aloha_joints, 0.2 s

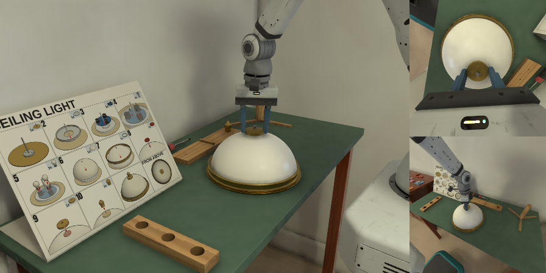R joints 11 29 116 0 35 44, 525 -89 135, 1 0 -100, 82 57 1, 51. Torso joints 516. Base. Camera -10 744 497, 61 -70 -37, -76 -65 -1
[0.190, 0.504, 2.018, 0.006, 0.612, 0.771, 0.46, 0.516, 0.000, 0.000, 0.000]

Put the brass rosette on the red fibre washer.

[0.190, 0.505, 2.017, 0.005, 0.612, 0.771, 0.60, 0.516, 0.000, 0.000, 0.000]
